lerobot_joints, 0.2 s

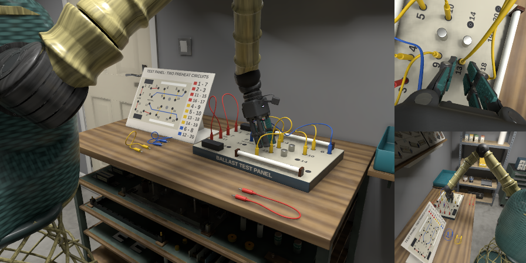R joints 133 16 15 107 -64 -49 -40, 726 -299 71, 1 -36 -93, -100 -3 0, 26. Torso joints 638. Base. Camera -119 -817 441, 67 67 -33, 70 -71 -2
{"j1.pos": 133.4, "j2.pos": 16.3, "j3.pos": 14.6, "j4.pos": 106.9, "j5.pos": -64.4, "j6.pos": -48.9, "j7.pos": -40.2, "grip.pos": 23, "t1.pos": 637.6, "forward.pos": 0.0, "left.pos": 0.0, "turn_left.pos": 0.0}

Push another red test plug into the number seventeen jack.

{"j1.pos": 136.2, "j2.pos": 16.6, "j3.pos": 16.3, "j4.pos": 107.2, "j5.pos": -62.3, "j6.pos": -51.9, "j7.pos": -41.6, "grip.pos": 23, "t1.pos": 637.1, "forward.pos": 0.0, "left.pos": 0.0, "turn_left.pos": 0.0}
